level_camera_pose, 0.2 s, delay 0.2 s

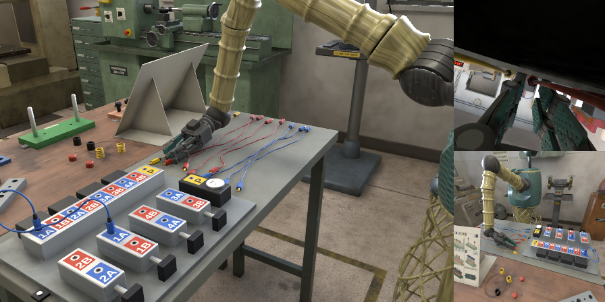R -174 519 1103, -61 27 -75, 78 0 -63, 22. Camera 548, 0 42 91, 100 1 0
R456630526439527425578500437022

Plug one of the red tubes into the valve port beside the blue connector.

R457630526439527425578500437000
